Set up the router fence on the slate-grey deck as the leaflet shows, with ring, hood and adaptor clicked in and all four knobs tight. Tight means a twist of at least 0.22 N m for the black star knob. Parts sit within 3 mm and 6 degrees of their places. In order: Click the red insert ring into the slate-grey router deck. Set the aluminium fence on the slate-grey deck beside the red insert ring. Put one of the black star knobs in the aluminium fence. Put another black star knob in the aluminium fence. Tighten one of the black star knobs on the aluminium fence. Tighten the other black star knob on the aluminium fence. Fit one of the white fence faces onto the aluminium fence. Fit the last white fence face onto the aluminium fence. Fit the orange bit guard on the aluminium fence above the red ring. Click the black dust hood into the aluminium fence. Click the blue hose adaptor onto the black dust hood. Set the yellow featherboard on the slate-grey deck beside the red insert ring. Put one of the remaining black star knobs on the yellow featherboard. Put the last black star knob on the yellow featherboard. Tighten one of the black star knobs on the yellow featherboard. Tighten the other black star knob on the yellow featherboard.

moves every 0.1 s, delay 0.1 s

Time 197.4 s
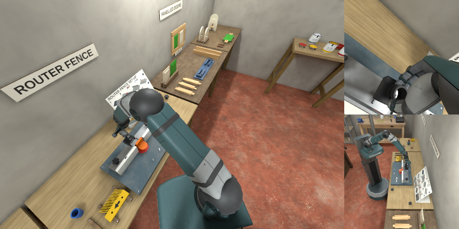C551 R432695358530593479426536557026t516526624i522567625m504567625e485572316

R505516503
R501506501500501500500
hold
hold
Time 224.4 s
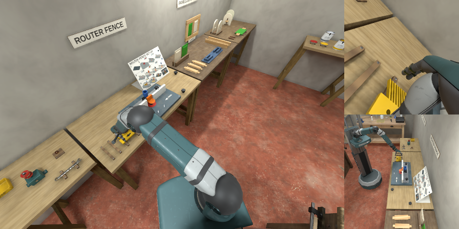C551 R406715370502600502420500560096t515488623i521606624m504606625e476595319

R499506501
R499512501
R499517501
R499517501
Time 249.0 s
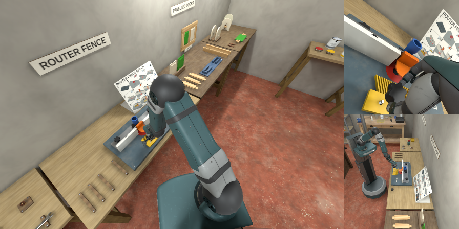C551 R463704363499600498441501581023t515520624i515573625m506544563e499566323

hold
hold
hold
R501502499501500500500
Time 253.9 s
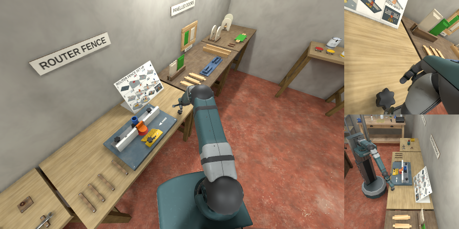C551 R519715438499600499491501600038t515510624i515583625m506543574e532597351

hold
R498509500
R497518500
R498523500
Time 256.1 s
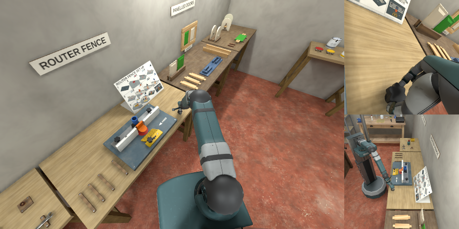C551 R518723438499600499490501600022t515520624i515570625m506543569e531604352

R492468490m500500497
R484468480500497500500
R475477468500495500500m500500497
R469487460499494500500
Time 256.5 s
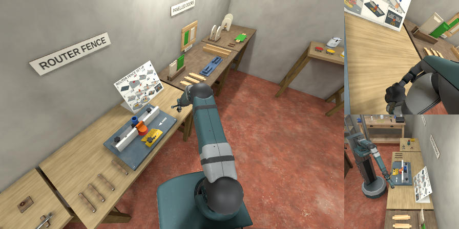C551 R515712434499600500488500599022t515520624i515570625m506543566e530592349

R466491457499493500500
R466492457499492500500m500501499
R466492457499492500500
R465492457499492500500
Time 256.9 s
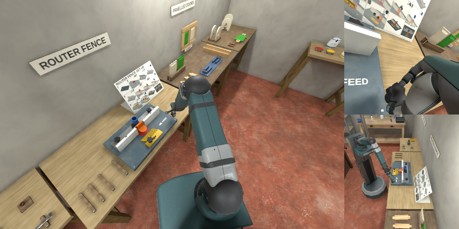C551 R502707417499600499479501598022t515520624i515570625m506544564e523580343

R465492457499492500500
R465493457499491500500
R465493457500491500500
R465494457500490500500
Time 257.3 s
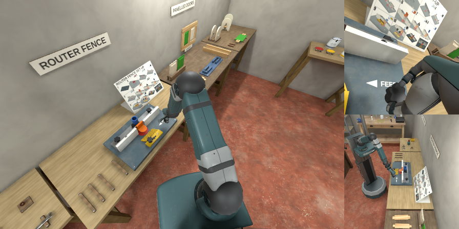C551 R489704399500600499467501594023t515520624i515570625m506544563e515572337

R465496457499490500500
R471503465499492500500
R483514480
R492517492
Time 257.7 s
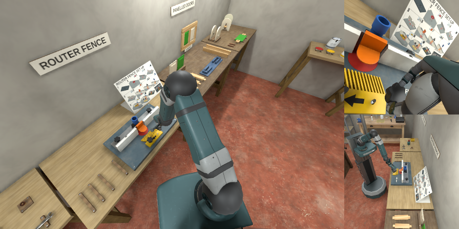C551 R476703382500600499454501589023t515520624i515570625m506544563e508568331

R497510497500499500500
R498502499500500500500
hold
R500500500
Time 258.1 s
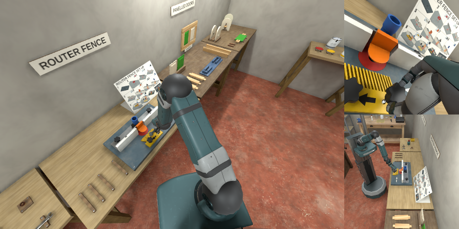C551 R474707380500600498453501588023t515520624i515570625m506544563e505571331

R501502500500499500500
R501505498501498500500
R501507497
R501507498
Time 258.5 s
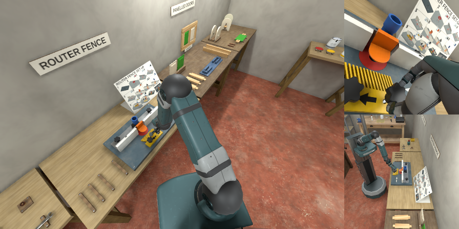C551 R474708380500600499452501588023t515520624i515570625m506544563e505572332

R500507500500500500500
R500507501
R500505500
hold
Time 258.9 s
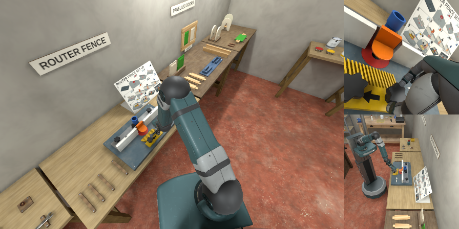C551 R474711379500600499452501588023t515520624i515570625m506544563e504574333

hold
R500500500t501508499i501493499
Rt500503500i500497500
Rt500499500i500501500
Rt500497500i500503500
Rt500495500i500505500
Rt500492500i500509500m500499505
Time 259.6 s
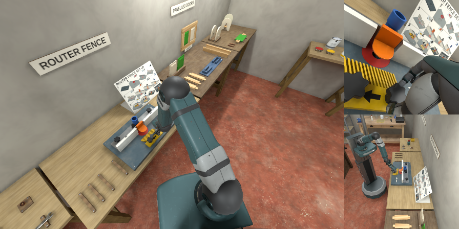C551 R474712379500600499452501588026t515518624i515573625m506544563e504575333

Rt500495500m500500506
Rm500500506
Rm500500506
Rm500499505
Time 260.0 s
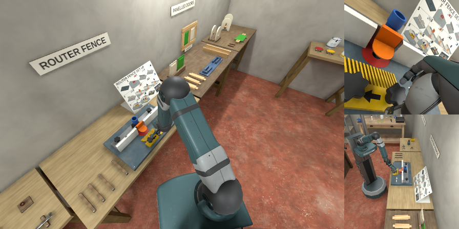C551 R474712379500600499452501588036t515512624i515581625m506544569e504575333

Rm500500504
hold
hold
R500487500
R502474498499500499500
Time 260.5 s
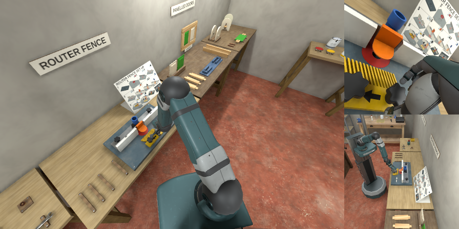C551 R474712379500600499452501588036t515512624i515581625m506544574e504575333

R508466490494500496500
R515470481488501494500
R513490483490501495500
R507510491494500497500
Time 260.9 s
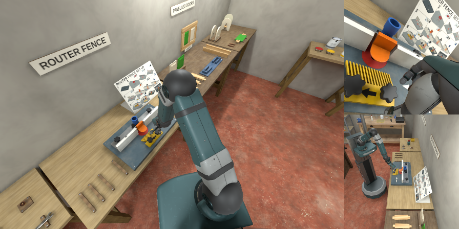C551 R477700375504600491453510588036t515512624i515581625m506544574e508564327

R502514497497500498500
hold
hold
hold
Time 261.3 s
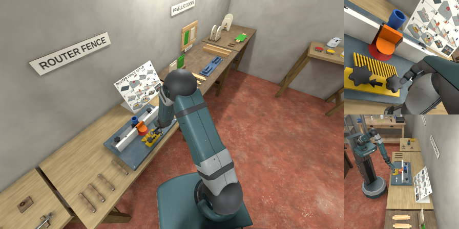C551 R479703372507599486453516587036t515512624i515581625m506544574e508565327

R500500500
Rt516509501i500511500m500500505
Rt541528494i503529495m498510532
Rt553551478i506547483m497554551
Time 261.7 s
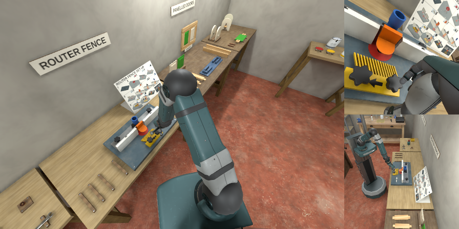C551 R479703372507599486453516587036t518513625i515584625m506544575e508565328

Rt538567461i508544478m498597529
Rt498569454i509532479m500598494
Rt484546468i506516487
Rt489518487i503505495m501514490
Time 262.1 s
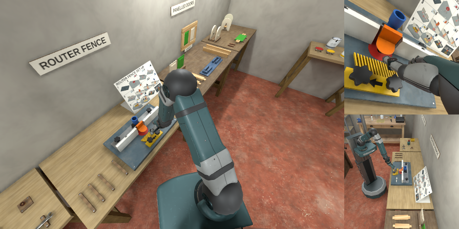C551 R479703372507599486453516587037t573582590i523635605m503632619e508565328

Rt496503499i502496503m500493506
Rt496492510i502490509m500445522
Rt488486515i502479516m501402495
Rt479480515i502475517m501406454
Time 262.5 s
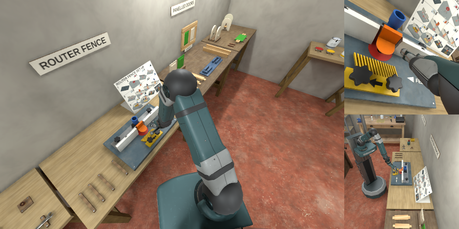C551 R479703372507599486453516587020t558600579i527636604m504633618e508565328

Rt479484509m499447439
Rt486489506i500489505
Rt495497501i500495502
Rt499498500i500498501m500500495
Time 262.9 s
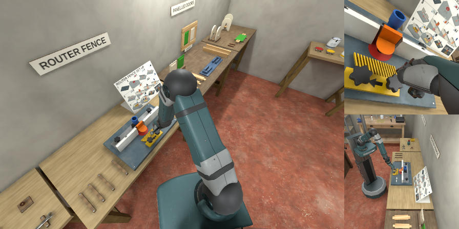C551 R479703372507599486453516587000t534580595i529612620m505540569e508565328

R501502500
R502509502t499499500
R503516503500501500500t499499500
R503519501
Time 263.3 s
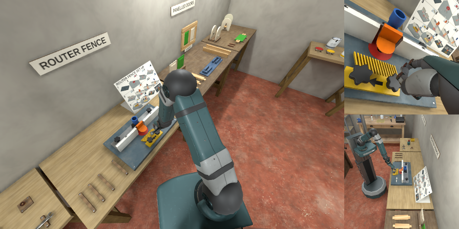C551 R480704373507599486454516587000t533579595i529610621m505540564e508566329

R504517499500501500500
R510510499500502500500
R517504499500503500500
R520501494500504500500
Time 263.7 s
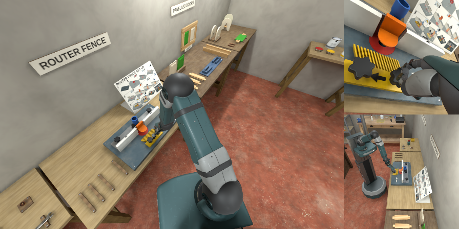C551 R482711373507599485455516588000t533578595i529610621m505540564e507571332

R519500489500503500500
R514500483i499496501
R509500479i500495502
R500500479500497500500i501494502
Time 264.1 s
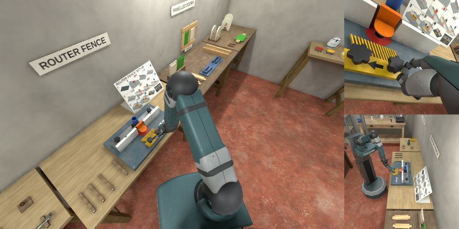C551 R489711369506599485459516590000t533578595i528614620m505540564e510569332

R492500481500495500500i502495502
R484500487500495500500
R478500494500494500500
R477500505500495500500i504502499
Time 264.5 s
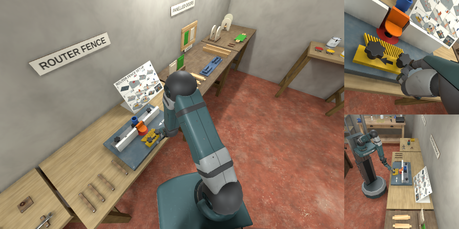C551 R487711362507599486455516588000t533578595i526605623m505540564e508568331

R479501513i504503499
R485501518i502506498
R494500520500501500500i501508498
R503500517500503500500i500508498
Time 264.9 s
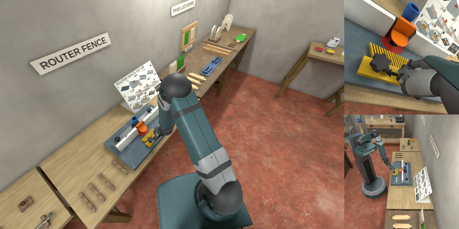C551 R480711366508599486451516586000t533578595i532601624m505540564e505570331

R511500515500504500500i498509497
R517500511500505500500i496507498
R520500506500505500500i494503499
R519500499500504500500
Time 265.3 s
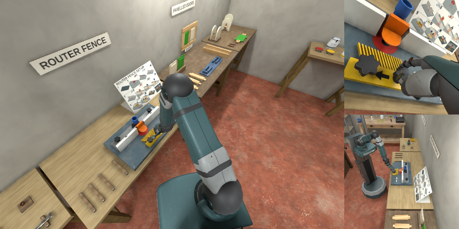C551 R482712371507599486455516588000t533578595i535615619m505540564e507571332

R517500493500503500500i494496502
R513500487i495496502
R509500483i497495502
R501500481499498500500i499494502
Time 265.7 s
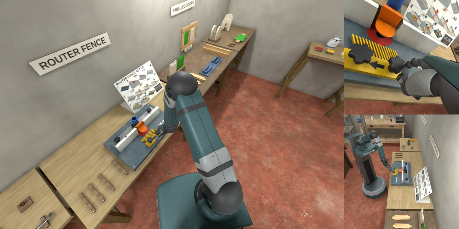C551 R488712369506599486458515590000t533578595i527618618m505540564e510570333

R494500481500496500500i500494502
R486500487500495500500i502493503
R479500493500494500500i505495502
R475500503500495500500i506497502
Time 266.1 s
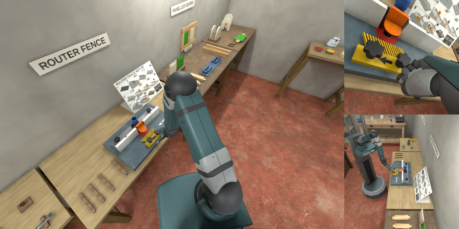C551 R488712363506599486456516588000t533578595i520608621m505540564e508569331

R477501512500496500500i507503500
R482501518i506507498
R490502520499500499500i506515496
R501501520499502500500
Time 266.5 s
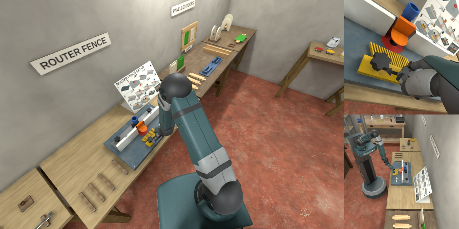C551 R481712365507599487451515586000t533578595i529593626m505540564e505570331

R509500517500504500500i500513496
R510500510i497509497
Ri495505499
Ri495502500
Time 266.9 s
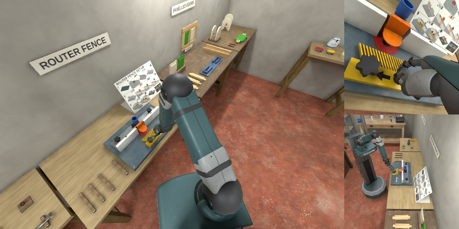C551 R481712370507599486454516587000t533578595i535613620m505540564e506571332

Ri496500500
Ri495496502
R508500502499502500500
R514500503499504500500i496497501
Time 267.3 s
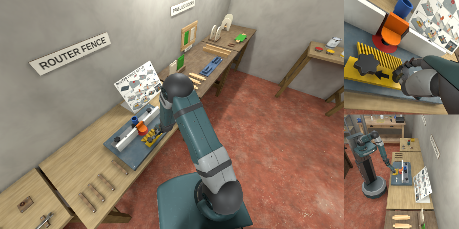C551 R482712371507599486454516587000t533578595i531616619m505540564e507571332

R517500499500504500500i497496502
R517500493500503500500i498495502
R513500487i499494502
R509500483i500493503
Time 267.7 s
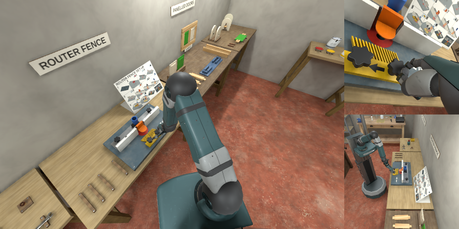C551 R487712370506599485458516589000t533578595i527616619m505540564e509570333

R502500481500498500500i501493503
R494500482500496500500i501494503
R486500487500495500500i504494502
R480500493500494500500i506497501
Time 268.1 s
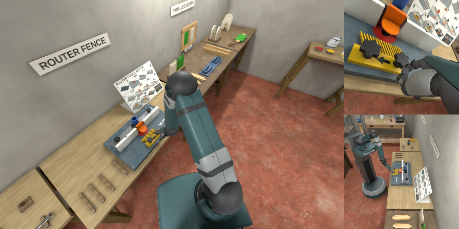C551 R489712364506599486457516589000t533578595i523608622m505540564e509569332

R477500503500495500500i506499500
R478501511i505504499
R484501517i504508497
R491501519i502511497
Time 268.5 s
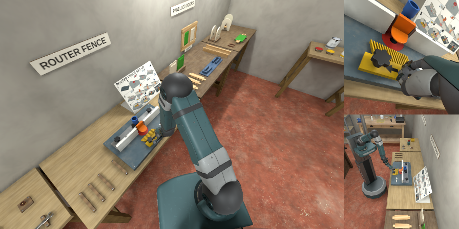C551 R482712364507599486452516586000t533578595i529597625m505540564e505570331

R501500518500502500500i501511496
R510500516500504500500i499508498
R516500512500505500500i497506498
R519499507500505500500i495502500
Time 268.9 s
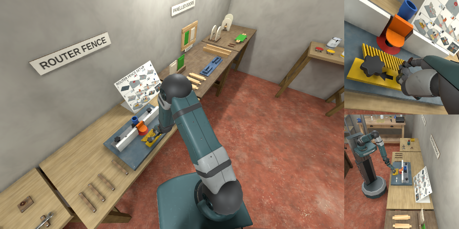C551 R481712370507599486453516587000t533578595i536611620m505540564e506571332

R519499500500504500500
R518500494500503500500i495498501
R513501487i494497502
R509500482i496496502
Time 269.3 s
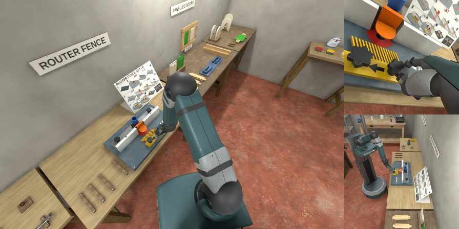C551 R487712371506599486458516589000t533578595i530618618m505540564e509571333

R502500481500498500500i498494503
R495500482500497500500i499493503
R487500486500495500500i504492503
R480500492500494500500i506492503
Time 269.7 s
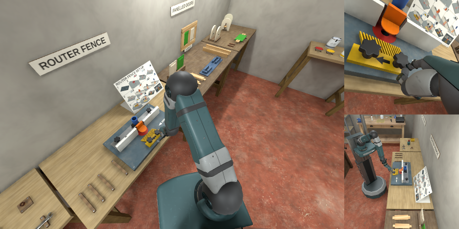C551 R489712364506599486457516589000t533578595i521614620m505540564e509569332

R476500501500494500500i508496502
R476501510i507501500
R482501517i505507498
R489501520i503511496
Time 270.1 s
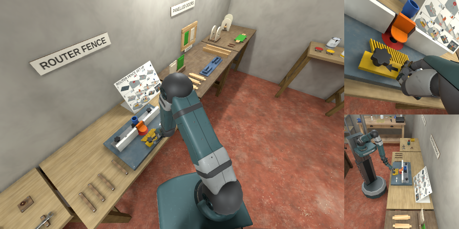C551 R482712364507599486452515586000t533578595i527595626m505540564e505570331

R500501519499502500500i502513496
R509500517500504500500i500510497
R516500513500505500500i498507498
R518500509500505500500i496503499
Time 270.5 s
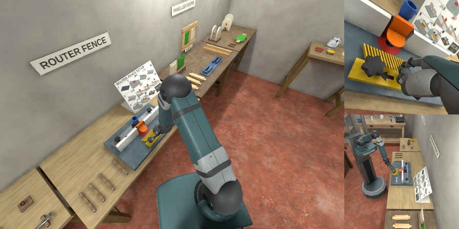C551 R480712370507599486453516587000t533578595i536610621m505540564e506571332

R514499504i495500501
Ri495499501
Ri494498502
R501500499i493496502
